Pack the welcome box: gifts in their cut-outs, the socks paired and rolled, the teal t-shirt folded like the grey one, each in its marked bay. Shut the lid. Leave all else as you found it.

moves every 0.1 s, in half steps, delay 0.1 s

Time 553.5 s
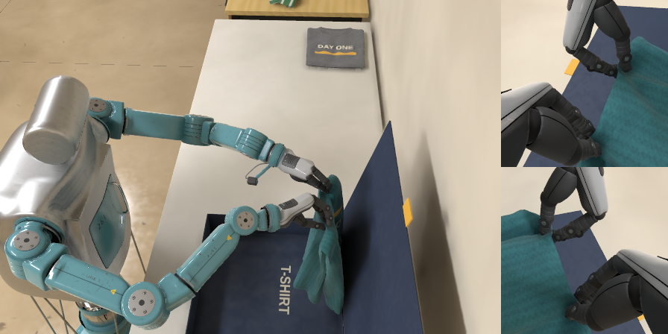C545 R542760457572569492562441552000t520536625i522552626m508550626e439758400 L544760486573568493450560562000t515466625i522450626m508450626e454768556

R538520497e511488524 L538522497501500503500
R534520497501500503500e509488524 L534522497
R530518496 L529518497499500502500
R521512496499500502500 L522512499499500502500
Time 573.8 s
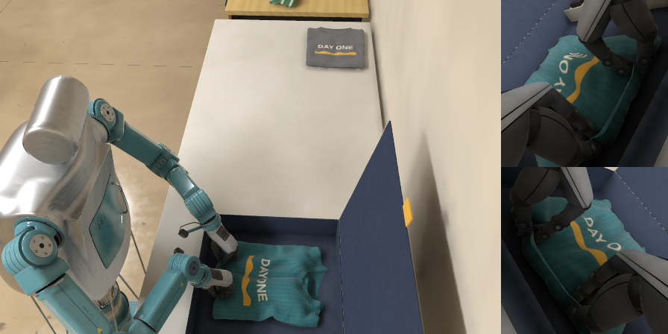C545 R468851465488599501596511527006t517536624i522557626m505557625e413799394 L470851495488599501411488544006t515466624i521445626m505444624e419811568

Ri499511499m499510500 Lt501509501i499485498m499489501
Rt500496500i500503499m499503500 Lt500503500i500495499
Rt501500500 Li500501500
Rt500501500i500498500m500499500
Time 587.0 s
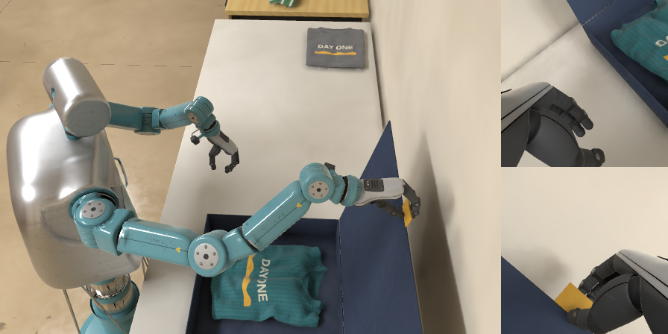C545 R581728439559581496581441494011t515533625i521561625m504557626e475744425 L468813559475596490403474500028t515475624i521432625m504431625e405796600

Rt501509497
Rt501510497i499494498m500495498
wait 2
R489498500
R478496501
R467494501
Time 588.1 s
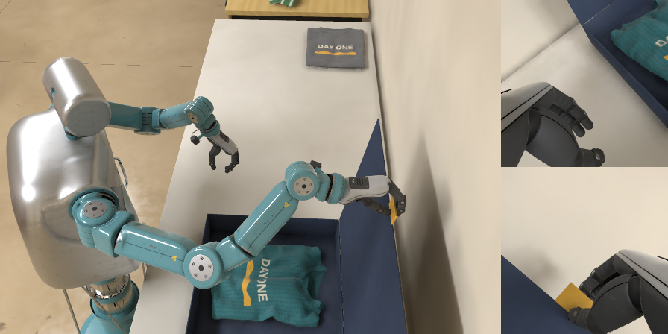C545 R572727440559581496580441494006t515536624i520558624m503556625e473747418 L468813559475596490403474500028t515475624i521432625m504431625e405796600

R455496503
R455498504
R455498504
R455498504t500507498m501495498
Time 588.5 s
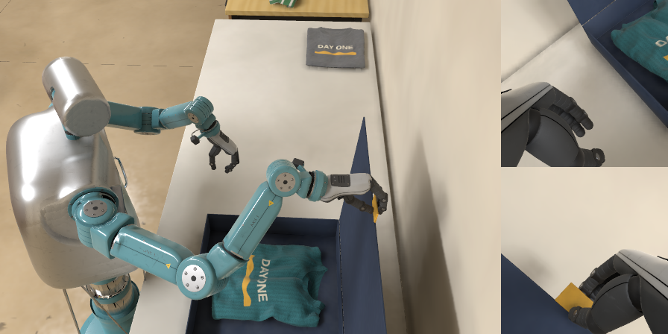C545 R563726440558581495581441494005t515537624i520557624m504555625e469749412 L468813559475596490403474500028t515475624i521432625m504431625e405796600

R455500503
R455502504
R455502504
R455502504
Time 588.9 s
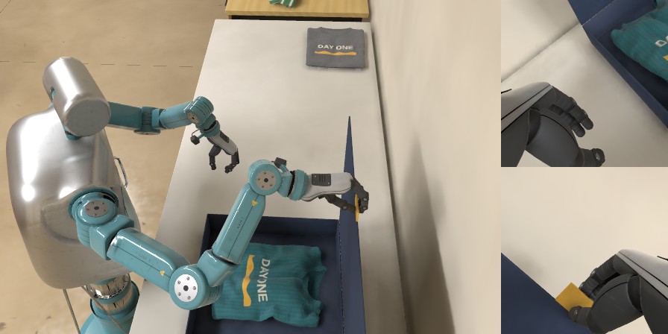C545 R554726441558581495581441494003t515537623i520556624m504555625e466750407 L468813559474596490403474500028t515475624i521432625m504431625e405796600

R455504503
R455506503i501498500
R455506504t500507498
R455506504m500495498
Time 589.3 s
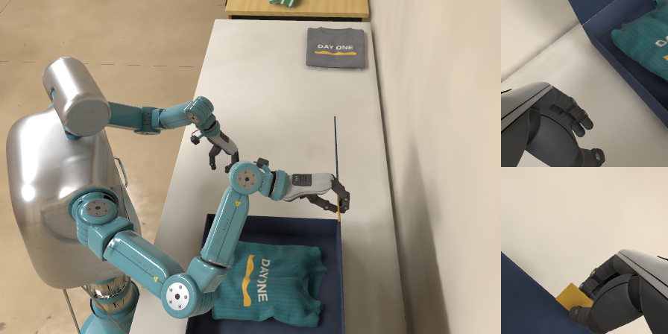C545 R543727442558581495581441494002t515538623i521556624m504554625e462751402 L468813559474596490403474500028t515475624i521432625m504431625e405796600

R455508503
R457508503t500507498e479494478
R457510503e480492481
R455512503501500503500t501508498e480496481
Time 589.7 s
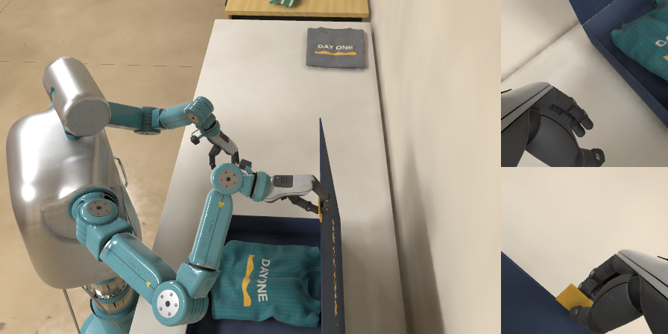C545 R533728443558581495581441494002t515538624i521555624m504554625e458751397 L468813559474596490403474500028t515475624i521432625m504431625e405796600

R455512503e481496483
R457512503i499498500m500495498e479494482
R457514503e477494482
R462514503e477494482
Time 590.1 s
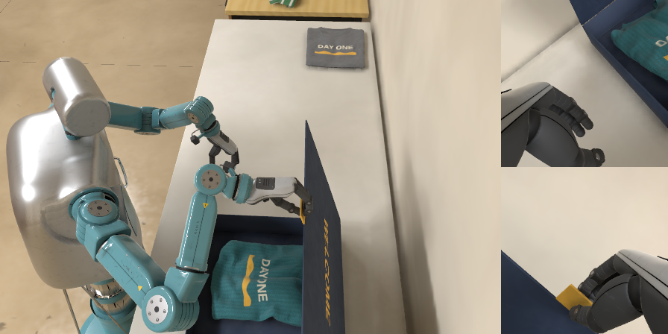C545 R523731444558581495581442494001t515538624i521555624m504554625e453750393 L468813559475596490403474500028t515475624i521432625m504431625e405796600

R468512504
R475510502t501509497i500498499m501495498
R482508501
hold
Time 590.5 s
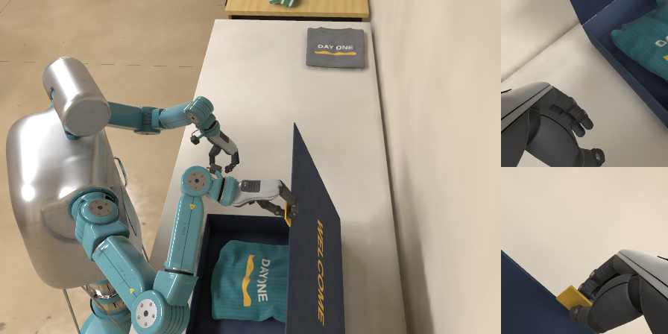C545 R516733444558582495581442494001t515538624i520554624m504553624e449748390 L468813559475596490403474500028t515475624i521432625m504431625e405796600

hold
hold
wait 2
R502500501
R504500502 B499501499
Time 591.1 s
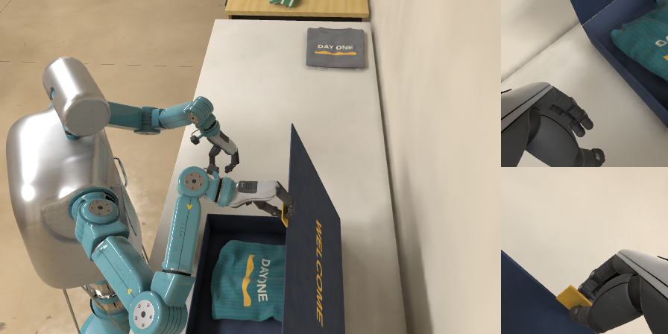C545 R515734444558582495581442494000t515538624i521554624m504553624e448748389 L468813559475596490403474500028t515475624i521432625m504431625e405796600

R508500501 B497501499
R510500502 B496502499
R510500502 B496502498
R514500504 B495503498
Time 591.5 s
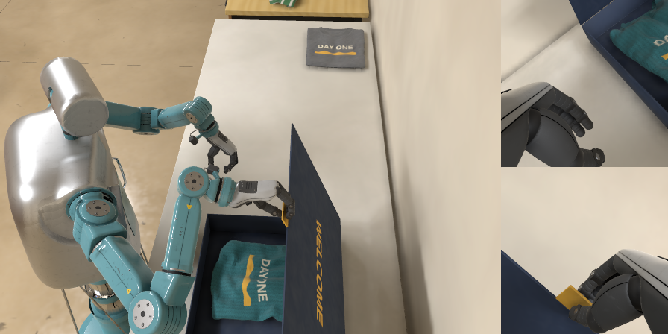C545 R515734444557582495581442493000t515538624i521554624m504553625e448749390 L467813559474596490403474500028t515475624i521432625m504431625e404796600

R516500503 B494503498
R516500503500498500500 B494504497
R520500504 B493504497
R524500504 B492505497
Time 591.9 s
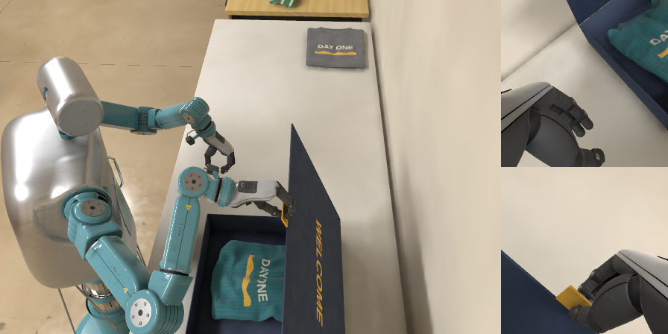C545 R515734444557582495581442493000t515538624i521554624m504553625e446750391 L465813559474596490403474501028t515475624i521432625m504431625e402796601

R524500504500498500500 B491505496
R525500507 B490506496
R528500506 B490506496
R530500506501498498500 B489506496
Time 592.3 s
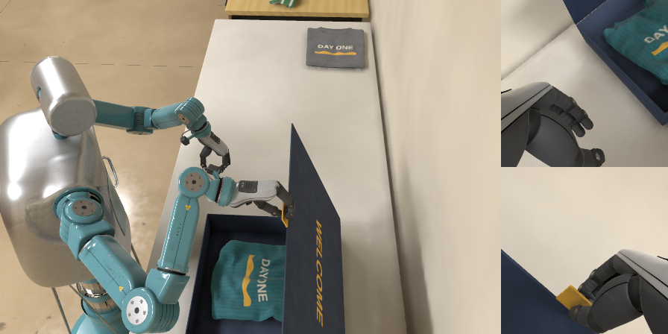C545 R515734444557582495582443493000t515538624i521554624m504553625e443751393 L460813559474596490403474502028t515475624i521432625m504431625e398796601

R532500507 B488506495
R532500507500498500500 B488507495
R533500505500498500500 B488507495
R536500507 B487508495
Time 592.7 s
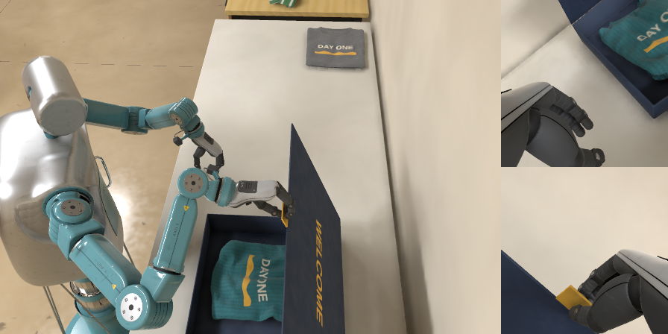C545 R515734444557582495582442494000t515538624i521554624m504553625e439752396 L455813558474596491403474504028t515475624i521432625m504431625e394796601

R536500507500498500500 B487508495
R536500507 B486508494
R538500508501498498500 B486508494
R538500508501498498500 B486508494
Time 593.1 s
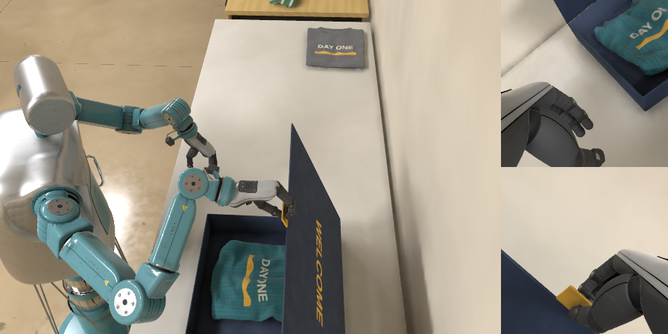C545 R515734444557582495582443493000t515538624i521554624m504553625e435753400 L449813558474596491403474505028t515475624i521432625m504431625e389796602

R538500508500498500500 B486508494
R541500507500498500500 B485508494
R541500507500498500500e514498517 B485508495
R539500506501498498500e514494517 B486508495
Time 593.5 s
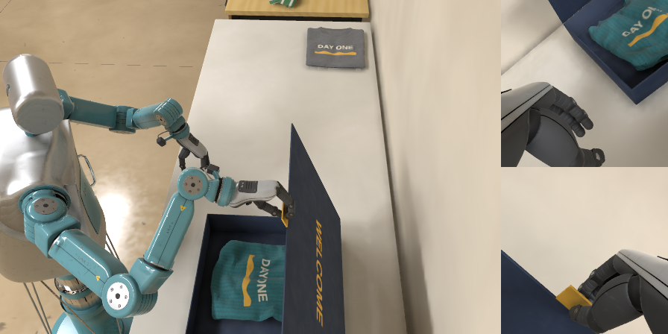C545 R515734444557582495582443493000t515538624i521554624m504553625e430754405 L443813557474596492404474507028t515475624i521432625m504431625e383796603

R538500508501498498500 B486508494
R540500508500498500500 B486508494
R538500508500498500500i500499500 B486508494
R536500507501498498500 B486508494
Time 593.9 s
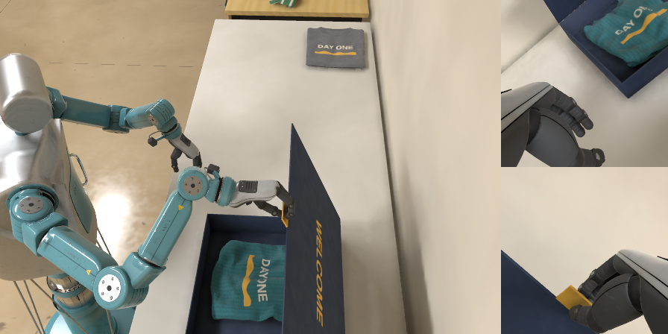C545 R515734444557582495582443493000t515538624i521554624m504553625e425753409 L437813557474596492404474509028t515475624i521432625m504431625e378796603

R536500507501498498500 B486508494
R537500505500498500500 B487508495
R535500504500498500500 B487508495
R534500506500498500500 B488507495
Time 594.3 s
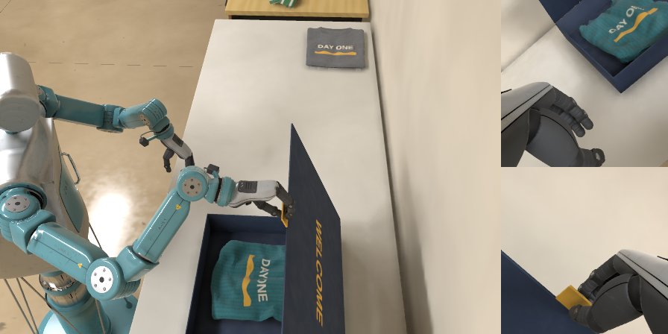C545 R515734444557582495582443493001t515538624i521554625m504553625e420752415 L431813557474596493404474511028t515475624i521432625m504431625e373796604

R530500506 B488506495
R531500504501498498500 B489506496
R529500504 B489506496
R526500505500498500500 B490506496
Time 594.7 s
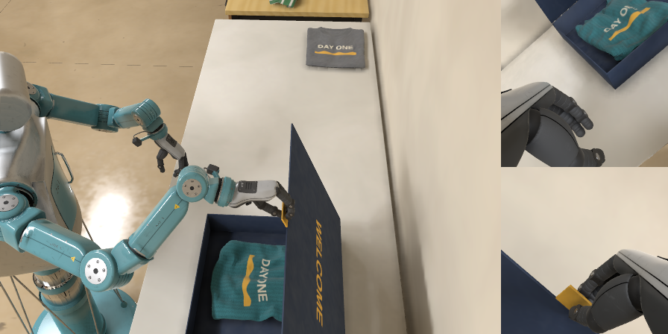C545 R515734444557582495581442493001t516538624i521554625m504553625e415751420 L426813557473596493404474512028t515475624i521432625m504431625e368796605

R526500505 B491506496
R524500504 B491505496
R522500505 B492504497
R518500503501498498500 B493504497
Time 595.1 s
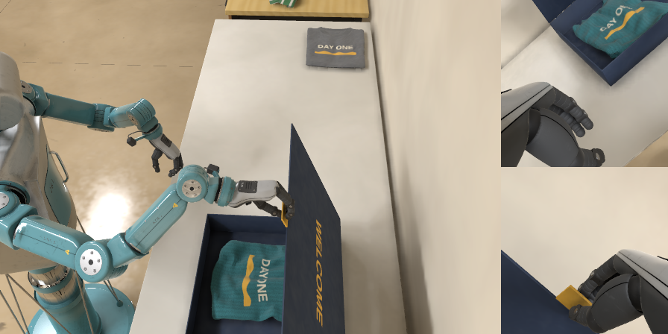C545 R515734444557582495582443493001t516538624i521554625m504553625e412749424 L422813557473596493404474513028t515475624i521432625m504431625e364796606

R519500502 B494504497
R514500502 B495503498
R511500500 B495503499
R511500500 B496502499
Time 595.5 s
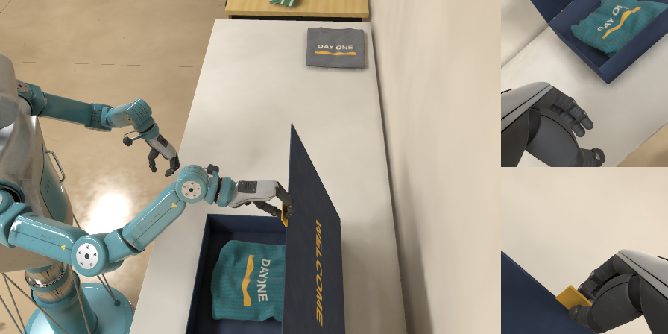C545 R515734444558582495581442493001t516538624i521554625m504553625e409748428 L419813557473596493404474514028t515475624i521432625m504431625e362796606

R508500501 B497501499
R506500502
B499501499
R502500501t500510497
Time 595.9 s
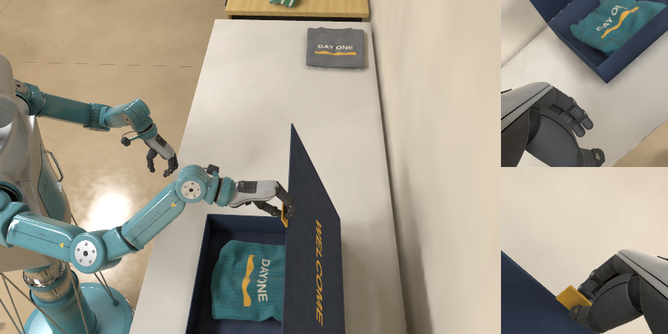C545 R515734444558581495581442493001t516538624i521554625m504553625e408747429 L418813557473596493404474514028t515475624i521432625m504431625e361796607

hold
hold
hold
hold
R489504500
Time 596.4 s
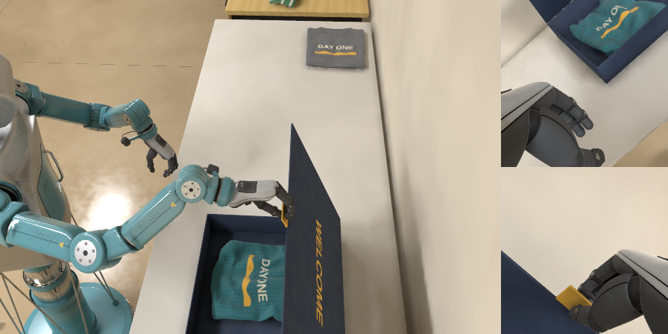C545 R515734444558581495581442493000t515538624i521554625m504553625e408747429 L418813557473596493404474514028t515475624i521432625m504431625e361796607

R478510501
R464516502500498500500
R454522502
R451526503
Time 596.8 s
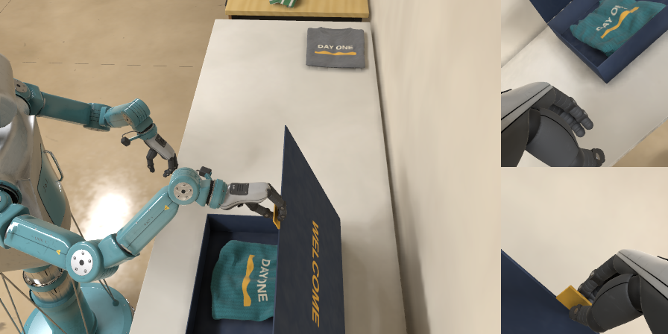C545 R509736445558581495581442493000t515538624i521554625m504553625e406750425 L418813557473596493404474514028t515475624i521432625m504431625e361796607

R451528503501500498500
R451528503
R451530503501500498500
R453532504
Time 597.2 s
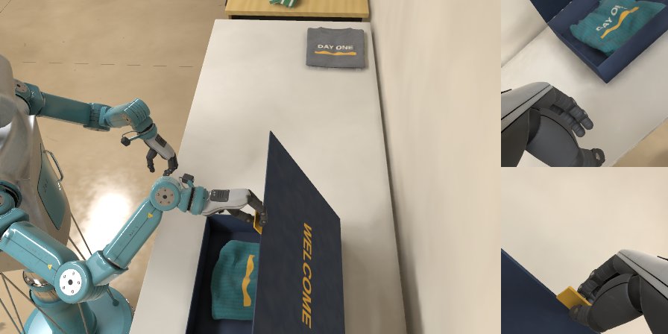C545 R499742446559580495580441494000t515538624i521554625m504553625e400757416 L418813557473596493404474514028t515475624i521432625m504431625e361796607

R453532504499500497500
R455534503
R455534503501500498500
R455536503e463506465
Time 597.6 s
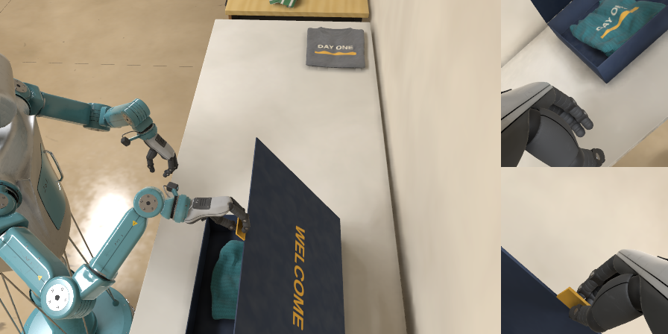C545 R489749446561579495579439494000t515538624i521554625m504553624e393762408 L418813557473596493404474514028t515475624i521432625m504431625e361796607

R457536503501500498500
R460538502499500497500
R460540502499500497500
R460540502501500498500
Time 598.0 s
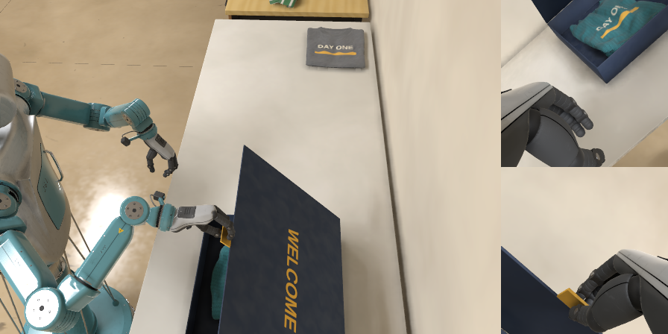C545 R480757447563578495578437494000t515538624i521554624m504553624e386763401 L418813557473596493404474514028t515475624i521432625m504431625e361796607

R462542501502500496500
R464542502500500496500
R464544502499500497500
R465544500499500497500
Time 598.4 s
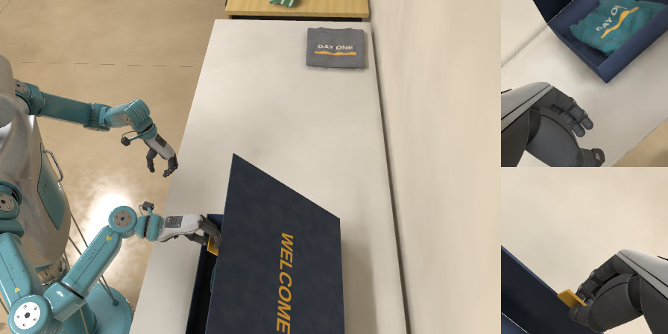C545 R472766448565576495576435494000t515538624i521554624m504553624e378764396 L418813557473596493404474514028t515475624i521432625m504431625e361796607

R467546501502500496500
R469546502500500496500
R469548502500500496500
R471548503500500496500t500511496m500497499
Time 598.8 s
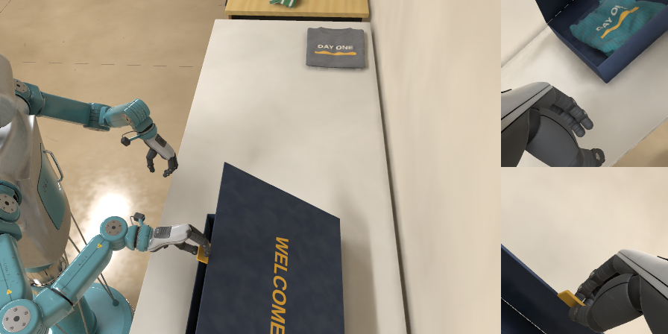C545 R465774448567574495574433495000t515538624i521554624m504553624e372763392 L418813557473596493404474514028t515475624i521432625m504431625e361796607

R471550501500500496500
R473550502500500496500
R473550502500502496500
R476552501500500496500
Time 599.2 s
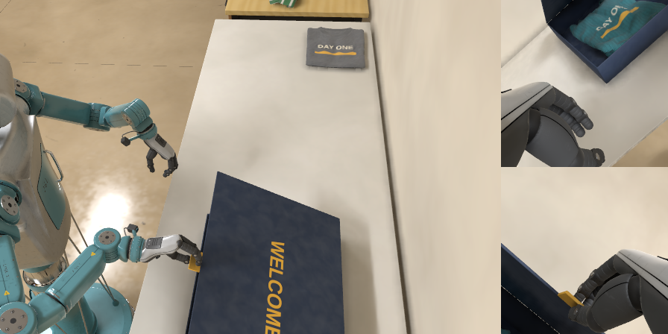C545 R459784449570571495571430495001t515538624i521554624m504553624e368763391 L418813557473596493404474514028t515475624i521432625m504431625e361796607

R476552501500500496500
R478552501502500496500e494512499
R480552500502500496500
R480552500500500496500
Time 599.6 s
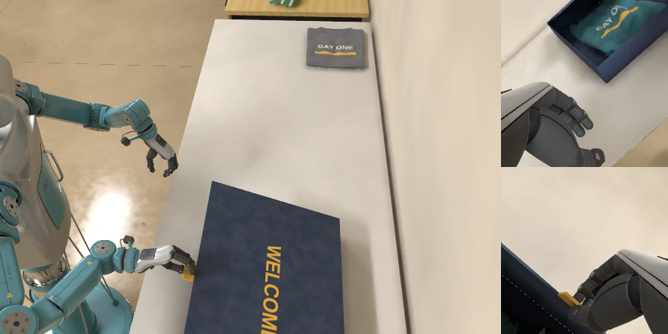C545 R454796449573568494568427495001t515537624i521554624m504553624e366767390 L418813557473596493404474514028t515475624i521432625m504431625e361796607

R482556501500500496500m500497500
R485556500500500496500
R485556500502500496500
R487556499502500496500
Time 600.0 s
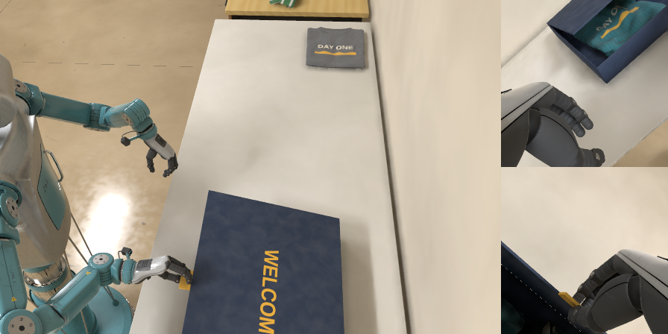C545 R450807449576565494564424495002t515537624i521554624m504554625e364773392 L418813557473596493404474514028t515475624i521432625m504431625e361796607

R489558500499500497500
R491558501499500497500
R492556499502500496500
R494552499
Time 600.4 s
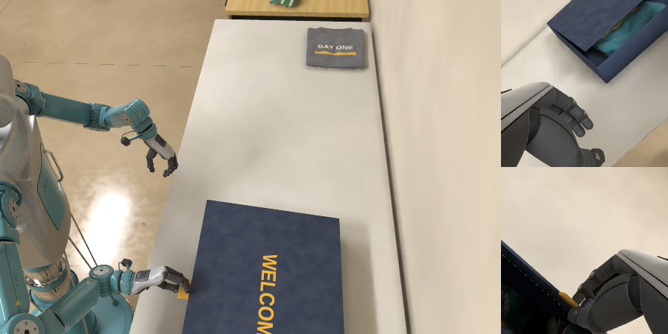C545 R447820450579561494561421496004t515535625i521554625m504555626e362781394 L418813557473596493404474514028t515475624i521432625m504431625e361796607

R496544498501500498500e499522513
R498534499e502514510
R498524499
R500512500
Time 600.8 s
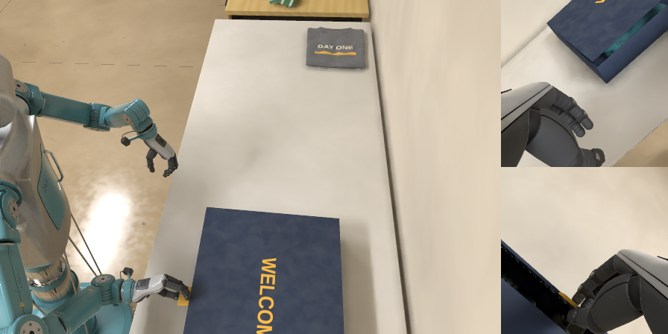C545 R446828450581558493558419496005t515534625i521554625m504555626e361786397 L418813557473596493404474514028t515475624i521432625m504431625e361796607

hold
R501500498501500503500
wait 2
R501504498
R501508498
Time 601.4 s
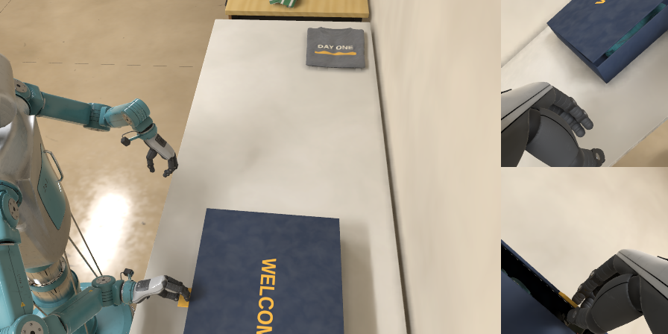C545 R446829450581558493558418496005t515534625i521554625m504555626e361787398 L418813557473596493404474514028t515475624i521432625m504431625e361796607

R501512498
R501516498502500501500
R501518498i501500500
R501516498
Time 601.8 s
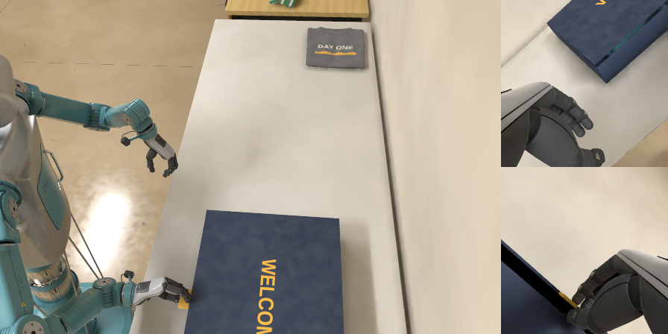C545 R446831450582557493557418496006t515534625i521554625m504555625e361789399 L418813557473596493404474514028t515475624i521432625m504431625e361796607

R501516498
R501514498501500503500
R501512498
R501508498
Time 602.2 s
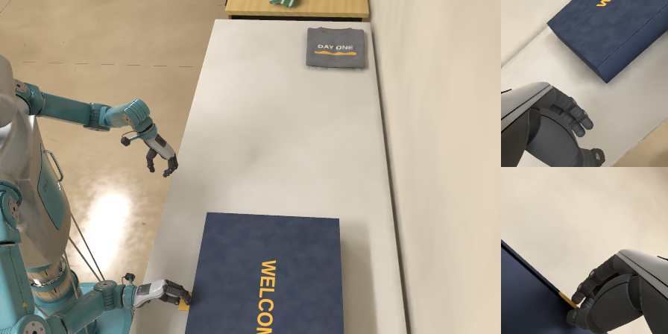C545 R446835450582556493556417496006t515533625i522554625m504555625e360791400 L418813557473596493404474514028t515475624i521432625m504431625e361796607

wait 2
Rt500508498m500497499
Rt500499500m500499500
Ri500501500m500501500
Rt500499500i500502500m500502500
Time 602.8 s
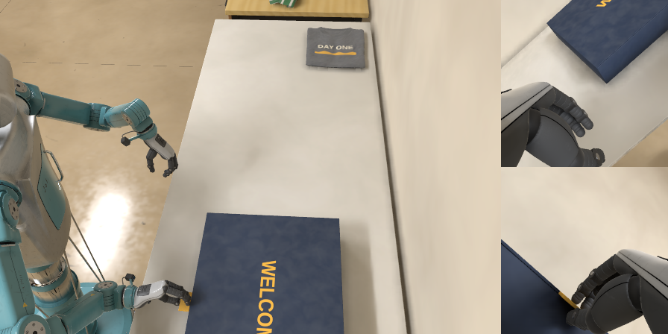C545 R446835450582557493556418496008t515532625i522554625m504555625e360791400 L418813557473596493404474514028t515475624i521432625m504431625e361796607

Rt500499500i500503500m500503500
Rt500498500i500504500m500503500
Rt500493499i500511500m500511500
Rt500489499i500517500m500514500
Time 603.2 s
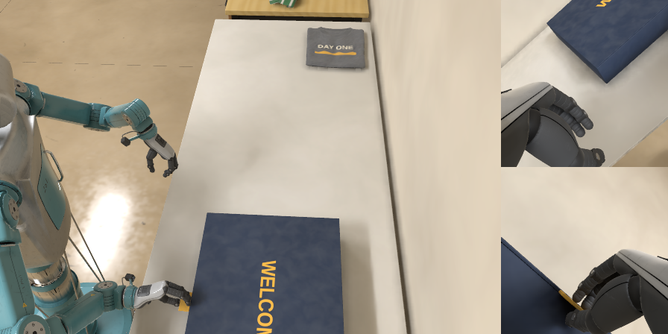C545 R446835449581558493557418496012t515530625i522557624m504558625e360791400 L418813557473596493404474514028t515475624i521432625m504431625e361796607

Rt500486499i500518501m500516500
Rt500484500i500518501m500517500
Rt500483500i499517501m500518500
hold
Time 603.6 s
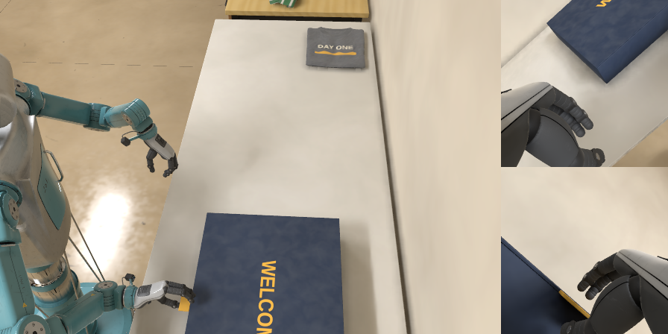C545 R446835449581558493558418495051t515514625i522580626m504579625e360791400 L418813557473596493404474514028t515475624i521432625m504431625e361796607

hold
hold
hold
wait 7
R496500500
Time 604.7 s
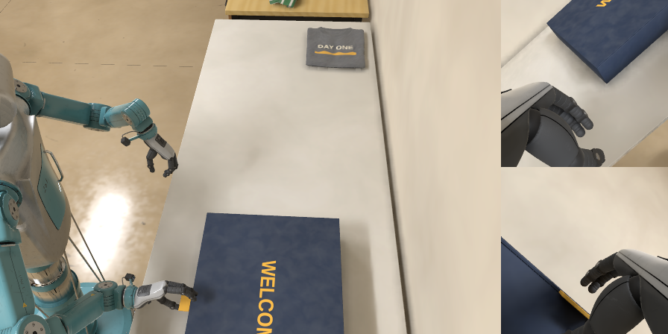C545 R446835449581558493558418496070t515504625i521589626m504589625e360791400 L418813557473596493404474514028t515475624i521432625m504431625e361796607

R485500500
R470498498
R460496498
R454496496
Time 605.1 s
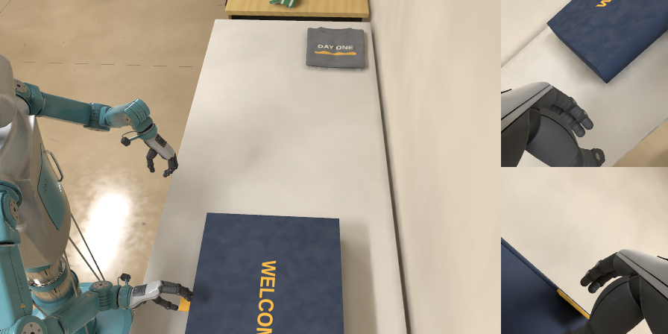C545 R443835449581558493558418495070t515504625i521589626m504589625e359790399 L418813557473596493404474514028t515475624i521432625m504431625e361796607

R454494491
R456492486501500503500
R459490480501500507500
R461488475501500507500
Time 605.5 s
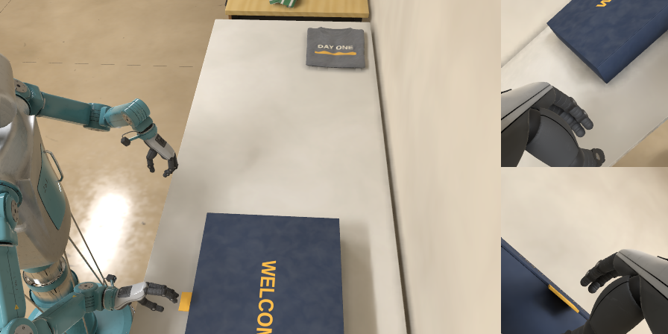C545 R432834447580559494559419495070t515504625i521589626m504589625e356786396 L418813557473596493404474514028t515475624i521432625m504431625e361796607

R462486473499500506500
R462486473499500506500
R462486471501500509500
R466488468501500509500
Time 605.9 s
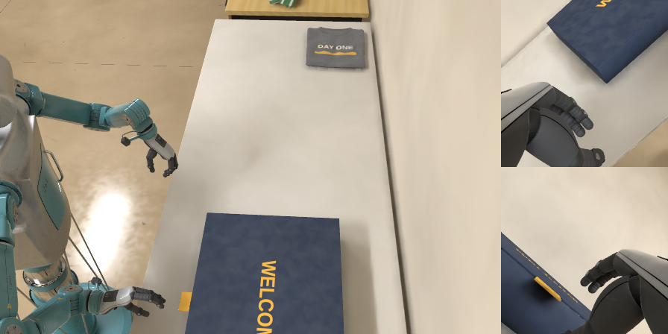C545 R423831441577563494563423495070t515504625i521589626m504589625e354777390 L418813557473596493404474514028t515475624i521432625m504431625e361796607

R467488466501500509500
R470488468501500509500
R474490469501500509500
R479492473
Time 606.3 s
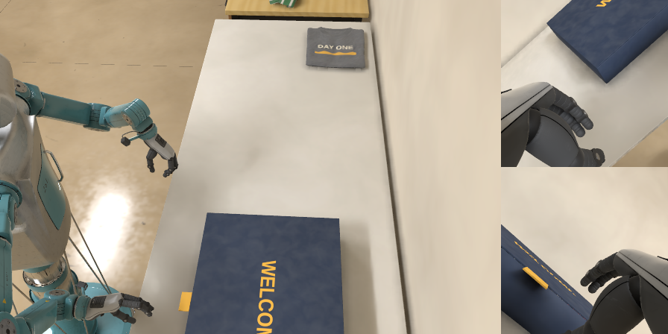C545 R417829435573568495568427495070t515504625i521589626m504589625e355765387 L418813557473596493404474514028t515475624i521432625m504431625e361796607

R485494480500502504500
R491496490
hold
hold
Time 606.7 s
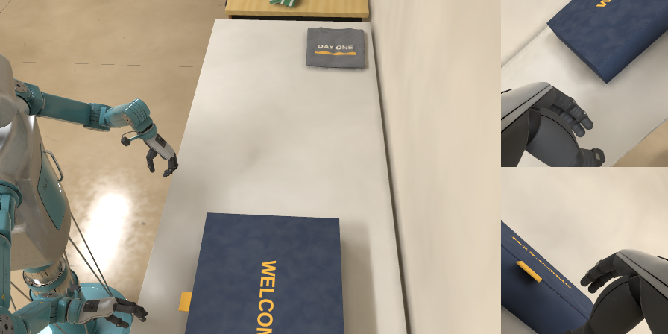C545 R414827431571571494570429494070t515504625i521589626m504589625e356759386 L418813557473596493404474514028t515475624i521432625m504431625e361796607

hold
hold
hold
hold
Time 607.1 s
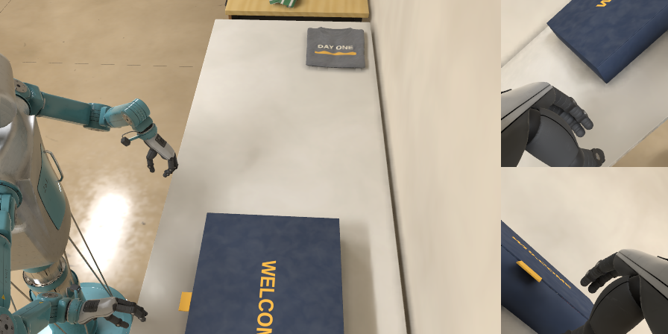C545 R414827431571570494570429494070t515504625i521589626m504589625e356759386 L418813557473596493404474514028t515475624i521432625m504431625e361796607

hold
hold
hold
